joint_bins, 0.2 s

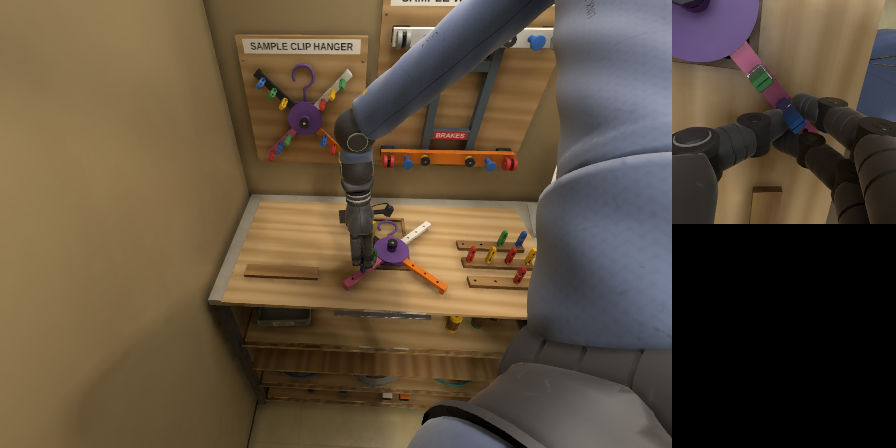R joints -49 136 19 120 -47 16 1, 583 -423 903, -19 2 -98, -84 51 17, 0, tips 0 -8 174, 15 15 180, -15 0 174. Torso joints 721. Base. Head -32 41. Camera 140 -65 1544, 63 -39 -67, -53 -85 0

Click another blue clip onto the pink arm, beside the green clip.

127 128 128 128 128 128 128 0 128 126 130 128 131 130 128 130 129 128 128 128 128 128 128
